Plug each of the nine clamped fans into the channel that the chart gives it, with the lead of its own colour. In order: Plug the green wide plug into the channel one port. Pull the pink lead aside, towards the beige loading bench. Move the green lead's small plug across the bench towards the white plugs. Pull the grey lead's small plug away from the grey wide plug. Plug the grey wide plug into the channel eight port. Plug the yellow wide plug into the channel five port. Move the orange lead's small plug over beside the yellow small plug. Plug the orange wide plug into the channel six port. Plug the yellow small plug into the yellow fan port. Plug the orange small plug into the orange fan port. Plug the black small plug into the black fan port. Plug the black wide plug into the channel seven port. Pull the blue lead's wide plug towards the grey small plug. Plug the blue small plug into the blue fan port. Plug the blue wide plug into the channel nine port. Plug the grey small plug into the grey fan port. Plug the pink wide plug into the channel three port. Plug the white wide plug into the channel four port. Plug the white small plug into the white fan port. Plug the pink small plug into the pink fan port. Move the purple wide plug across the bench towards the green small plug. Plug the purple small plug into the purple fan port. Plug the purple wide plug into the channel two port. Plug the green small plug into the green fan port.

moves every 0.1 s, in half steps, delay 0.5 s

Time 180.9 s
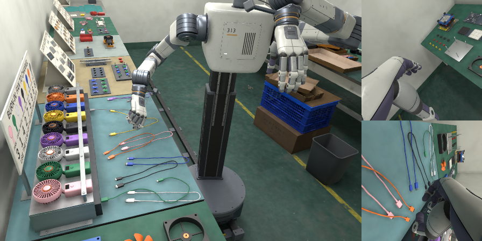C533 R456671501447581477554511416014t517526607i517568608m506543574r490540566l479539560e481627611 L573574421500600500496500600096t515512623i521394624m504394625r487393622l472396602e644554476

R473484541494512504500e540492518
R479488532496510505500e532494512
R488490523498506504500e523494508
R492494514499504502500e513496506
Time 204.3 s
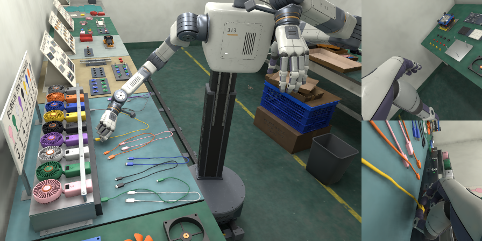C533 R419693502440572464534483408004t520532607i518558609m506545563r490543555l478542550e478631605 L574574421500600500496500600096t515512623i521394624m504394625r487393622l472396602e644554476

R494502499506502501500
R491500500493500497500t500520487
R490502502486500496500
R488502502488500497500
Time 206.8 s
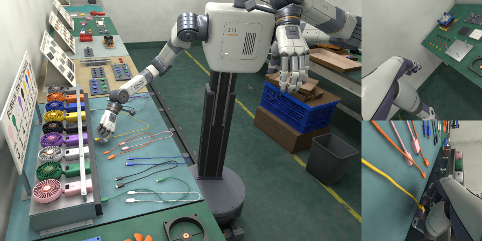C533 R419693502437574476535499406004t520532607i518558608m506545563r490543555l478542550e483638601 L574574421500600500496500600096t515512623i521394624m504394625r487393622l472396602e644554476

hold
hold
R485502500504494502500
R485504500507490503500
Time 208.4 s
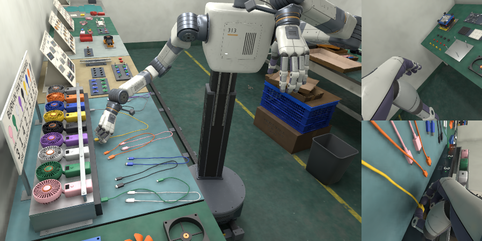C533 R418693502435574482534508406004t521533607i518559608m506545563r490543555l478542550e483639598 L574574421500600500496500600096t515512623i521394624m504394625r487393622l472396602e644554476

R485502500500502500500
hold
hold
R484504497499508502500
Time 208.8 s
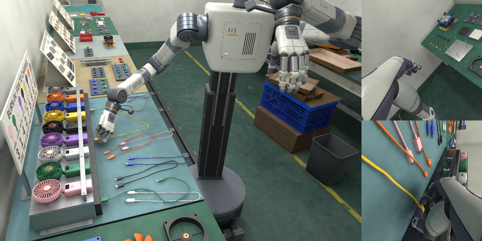C533 R418693502436574481536507407004t521533607i518559608m506545563r490543555l478542550e480636600 L574574421500600500496500600096t515512623i521394624m504394625r487393622l472396602e644554476

R484504497499512502500
R484502497500506500500
R483502499500494500500
R480502500500488500500
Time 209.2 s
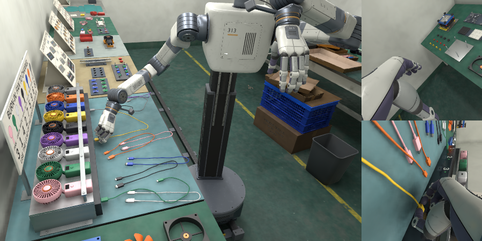C533 R418693502436575481535507407004t521533607i518559608m506545563r490543555l478542550e481637599 L574574421500600500496500600096t515512623i521394624m504394625r487393622l472396602e644554476

R480504500499488502500
R479502498499498502500
R480504496499510502500
R481502494500516500500
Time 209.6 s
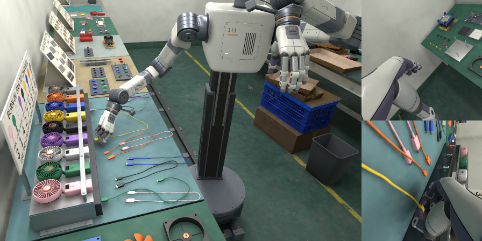C533 R418693502435575484532507405004t521533607i518559608m506545563r490543555l478542550e483639598 L574574421500600500496500600096t515512623i521394624m504394625r487393622l472396602e644554476

R480504496500514500500
R477504497500506500500
R478504499499496502500
hold
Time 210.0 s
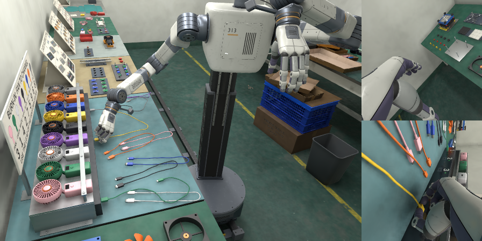C533 R418693502436574480537507407004t521533607i518559608m506545563r490543555l478542550e478635600 L574573421500600500496500600096t515512623i521394624m504394625r487393622l472396602e644554476

hold
hold
R485502500500498500500
R483502499500496500500
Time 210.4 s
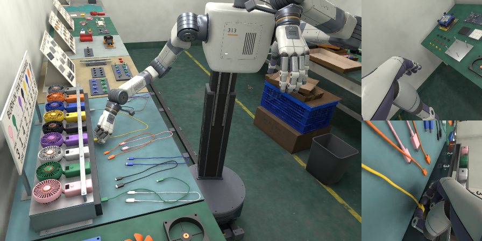C533 R417693501435575484531507405004t521533607i518559608m506545563r490543555l478542550e482639598 L574574421500600500496500600096t515512623i521394624m504394625r487393622l472396602e644554476

R483502499500498500500
R483502499500502500500
hold
hold
R483504499499502502500
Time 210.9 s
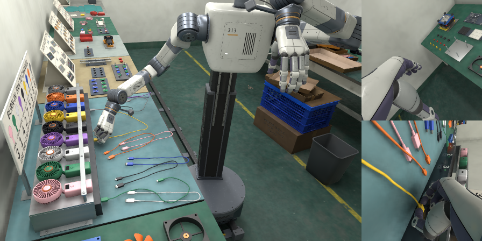C533 R417693501435574483533507406004t522533607i518559608m506545563r490543555l478542550e481638598 L574574421500600500496500600096t515512623i521394624m504394625r487393622l472396602e644554476

hold
hold
hold
R491502500
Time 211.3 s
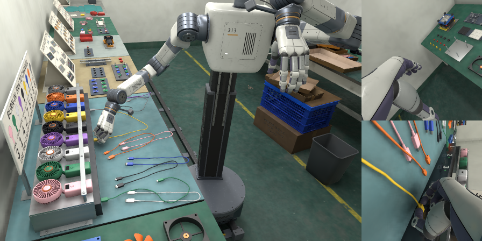C533 R417693501436575483533507406004t522533607i518559608m506545563r490543555l478542550e480637598 L574574421500600500496500600096t515512623i521394624m504394625r487393622l472396602e644554476

R498500499
R502500501
R506500502
hold
Rt498515490i504482488
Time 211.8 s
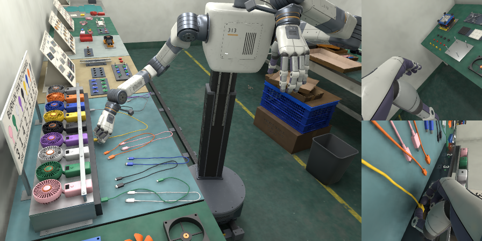C533 R417693501435574483533507406004t522533607i518559608m506545563r490543555l478542550e480638598 L574574421500600500496500600096t515512623i521394624m504394625r487393622l472396602e644554476

hold
Rt500517488i505480486
Rt499517489i504481487
Rt499514491i504483489
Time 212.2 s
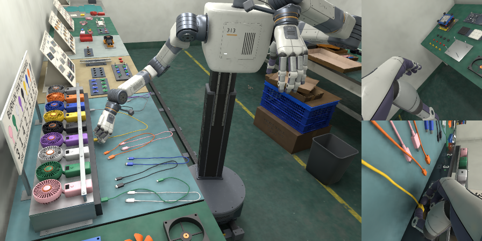C533 R417693501435574483532507406004t521533607i518558609m506545563r490543555l478542550e482638599 L573574421500600500496500600096t515512623i521394624m504394625r487393622l472396602e644554476

Rt499512492i503485490
Rt499510494i503487492m500500499
R500500500t499512492i503485490
R496500498t500514491i502483488
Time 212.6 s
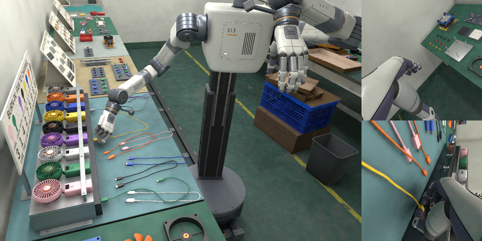C533 R417693501435574483532507406004t520533607i518558609m506545563r490543555l478542550e482638599 L573574421500600500496500600096t515512623i521394624m504394625r487393622l472396602e644554476

R494500499t501516490i502481487m500500501
Rt501511494i502486492
R493500501t500504498i502495498m500500499
R496500500t500499500i502501500m500500499
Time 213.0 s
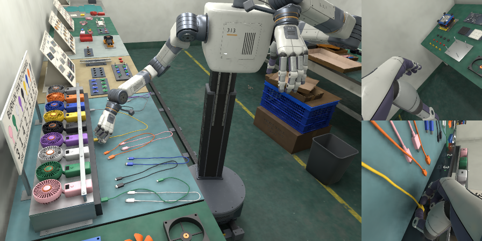C533 R417693501435574483532507406004t520533607i520558609m506545562r490543555l478542550e482638599 L573574421500600500496500600096t515512623i521394624m504394625r487393622l472396602e644554476

Rt499497500i501503500
Rt499495500i500506500
Rt498491500i499511499m500499505r500498504l500498503
Rt498496499i498507499m500499506r500499504l500499503
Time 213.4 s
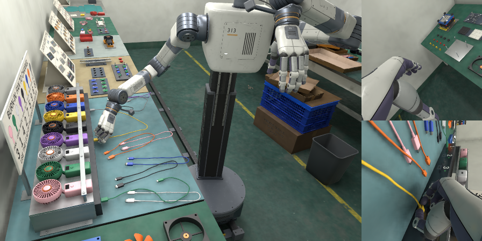C533 R418693501436574483533507406004t519532607i518558609m506545563r490543555l478542550e481638599 L573574421500600500496500600096t515512623i521394624m504394625r487393622l472396602e644554476

Rt499499499m500499506r500498507l501498506
Ri499499500m500500506r500499504l501499503
Rt500501500m500500506l500500502
R507488503t500502500i500498499m500500505r500500504l500500504
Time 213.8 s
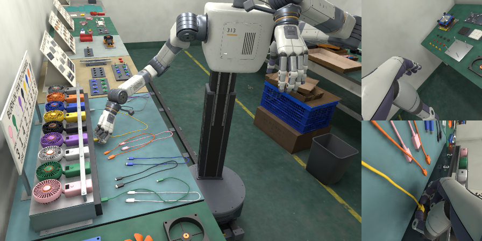C533 R417693501435574483532507406009t519529607i519562609m506545562r490543555l478542550e481638599 L573574421500600500496500600096t515512623i521394624m504394625r487393622l472396602e644554476

R519466506t500509498i501492497m500500501r500500502l500500502
R536442512t500503499i500496499m500500501r500500503l501499502
R554424517t500508497i501492497m500500498r500500499l501500499
R565416522t500498501i500500501m500500501r500500501l500500501e547490538
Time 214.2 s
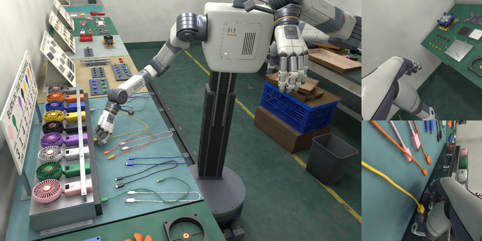C533 R417693501435574483532507406015t518525606i517568608m506544569r490540562l479539556e481638599 L573574421500600500496500600096t515512623i521394624m504394625r487393622l472396602e644554476

R570416524i499503502l500500501e551488538
R567424522t500496502e547488533
R557434520e536486529
R542454514i500501500e524490519
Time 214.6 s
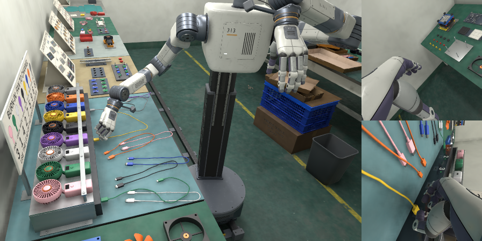C533 R420688502435574483532507406007t518531605i518562606m506544573r490540565l479539558e484637601 L573574421500600500496500600096t515512623i521394624m504394625r487393622l472396602e644554476

R521478507e511494509
Re503498503
R498500499
hold
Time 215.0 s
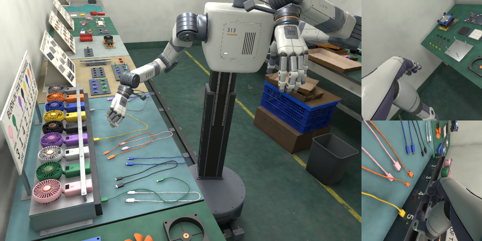C533 R433672507435574483532507406009t518530606i518564608m506544574r490540566l479539559e493635609 L573573421500600500496500600096t515512623i521394624m504394625r487393622l472396602e644554476

hold
hold
R500502500
R498510495503498497500e497512488
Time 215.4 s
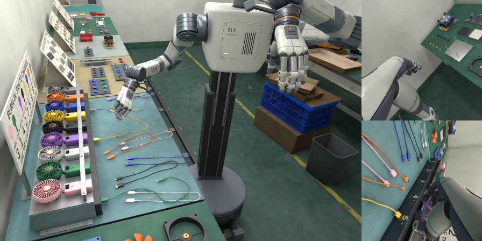C533 R439666509435574483532507406010t518529606i518565608m506544574r490540566l479539559e496634611 L573574421500600500496500600096t515512623i521394624m504394625r487393622l472396602e644554476

R493522486508494492500e491526470
R487534475511488485500e482542446
R487540464513482480500e475550428
R491538450513476475500e471554411
R499530443511468474500e470552399
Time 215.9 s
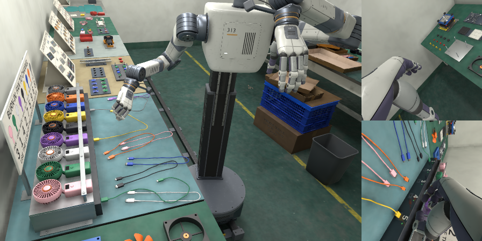C533 R438666509435574483532507406010t518529606i518565608m506544574r490540566l479539559e496633611 L573574421500600500496500600096t515512623i521394624m504394625r487393622l472396602e644554476

R504516441507464475500e470544398
R509504445501464477500e474536406
R509496454498470480500e477524422
R508494466496478485500e484514447
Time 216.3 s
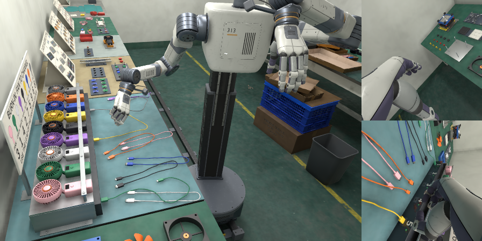C533 R437672505443580484540509409010t518529606i518565608m506544574r490540566l479539559e493640603 L573574421500600500496500600096t515512623i521394624m504394625r487393622l472396602e644554476

R504494482497488492500e490506472
hold
hold
hold
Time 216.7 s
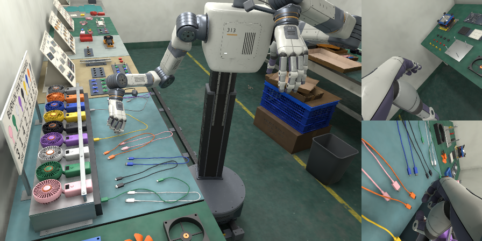C533 R438676493461589477560506420010t518529606i518565608m506544574r490540566l479539559e488649584 L573574421500600500496500600096t515512623i521394624m504394625r487393622l472396602e644554476

R500504500
R495524498
R487546494
R482564490
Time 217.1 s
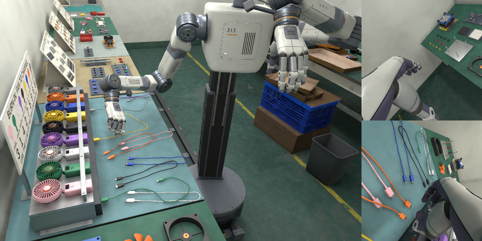C533 R439675489470591472568500427010t518529606i518565608m506544574r490540566l479539559e485651577 L573574421500600500496500600096t515512623i521394624m504394625r487393622l472396602e644554476

R481572489500498500500
R481576489
R480574491e503508477
R486562492
R493548495
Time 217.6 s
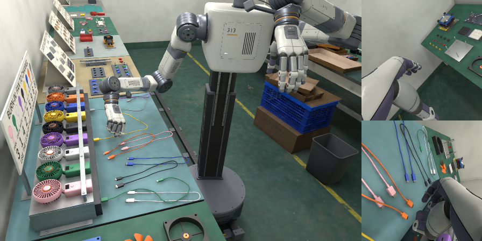C533 R438679488470591472568500427010t518529606i518565608m506544574r490540566l479539559e486651576 L573574421500600500496500600096t515512623i521394624m504394625r487393622l472396602e644554476

R497526497
hold
hold
hold
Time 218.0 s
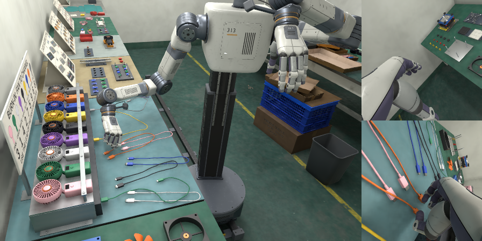C533 R434695486470591471569500427010t518529606i518565608m506544574r490540566l479539559e486653572 L573574421500600500496500600096t515512623i521394624m504394625r487393622l472396602e644554476

Rt500504501i500496502
hold
Ri500496501
Rt501503500i501495501
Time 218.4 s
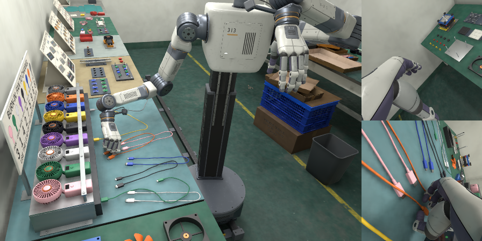C533 R434698486470591471569500427009t517529606i518564607m506544574r490540566l479539559e486653571 L573573421500600500496500600096t515512623i521394624m504394625r487393622l472396602e644554476

hold
hold
Rt500497500i500495500
hold
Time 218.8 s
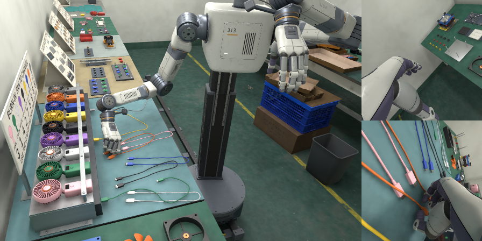C533 R434698485470591471569500427006t517532606i518563607m506544574r490540566l479539559e486653571 L573574421500600500496500600096t515512623i521394624m504394625r487393622l472396602e644554476

hold
Ri500496501
hold
Ri500498500
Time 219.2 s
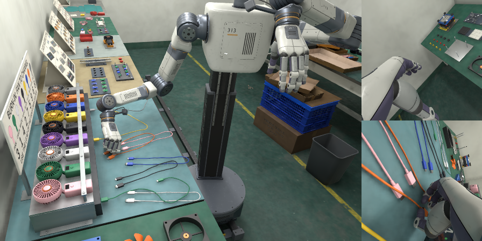C533 R434698485470591471569499427003t518534606i518560608m506544574r490540566l479539559e486653571 L574574421500600500496500600096t515512623i521394624m504394625r487393622l472396602e644554476

Rt500504499i500497499
Rt501508497i501494497m500500497r500500497l500500498
Rt501510496i501492496l501500497
R498498506i501492497m500500497r500500497
R498484506m500500497r500500497l501501497
R498468504t500504499i501495499m500500497
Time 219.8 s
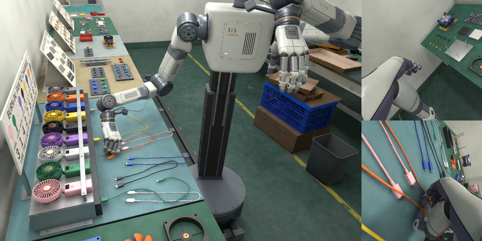C533 R434698485470591471569499427003t517532606i518558607m507544574r490540566l479539559e486653571 L573574421500600500496500600096t515512623i521394624m504394625r487393622l472396602e644554476

R500458500t500503499i500497499m500500497r500500497l500500498
R500468500t500501500i500498500m500500497r499500497l500500498
Rm500500497l500500498
Rt500502500i500497500m500500497r500501498l500501498
